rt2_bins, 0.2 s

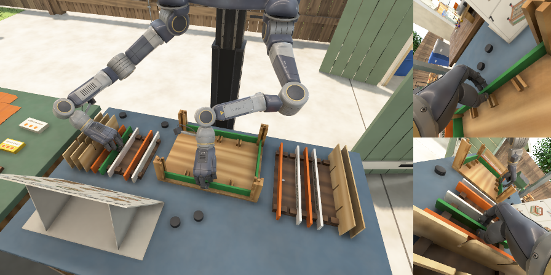R 518 -344 31, 0 16 -99, 0 99 16, 4, tips 15 38 124, 23 56 125, 6 57 124, -10 41 64, -21 39 58. L 591 56 46, 0 23 -97, -100 -2 -1, 9, tips 14 -34 124, 24 -58 125, 6 -58 124, -10 -43 56, -22 -42 51. Base. Camera 1024 160 749, -67 -16 -73, -24 97 1

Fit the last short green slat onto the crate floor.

0 128 128 131 128 128 128 255 128 130 127 128 127 127 128 127 127 128 128 127 128 128 127 128 128 136 124 128 128 218 128 128 128 128 127 128 128 127 128 128 129 130 128 128 129 128 128 128
